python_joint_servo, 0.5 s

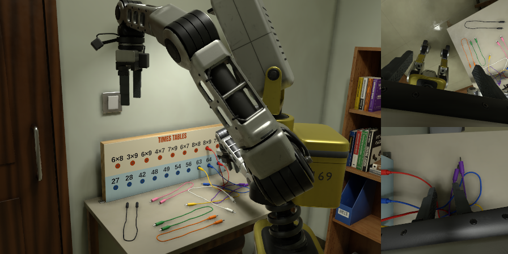R joints -12 25 67 96 -4 -100 61, 81 -680 91, -28 -38 -88, -80 60 0, 30. L joints 144 -4 -116 59 -30 98 -125, 401 -42 523, 0 0 -100, 0 -100 0, 110. Torso joints 464. Base. Camera 176 805 668, 8 -97 -25, -100 -9 3
right.servo_j([-0.212, 0.441, 1.165, 1.672, -0.063, -1.754, 1.058])
right.gripper.move(0.030)
left.servo_j([2.521, -0.077, -2.032, 1.031, -0.522, 1.718, -2.190])
left.gripper.move(0.110)
torso.move(0.464)
base.move(0.000, 0.000, 0.000)

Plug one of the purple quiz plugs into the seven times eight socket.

right.servo_j([-0.169, 0.412, 1.184, 1.553, -0.156, -1.716, 1.223])
left.servo_j([2.521, -0.077, -2.032, 1.030, -0.522, 1.719, -2.190])
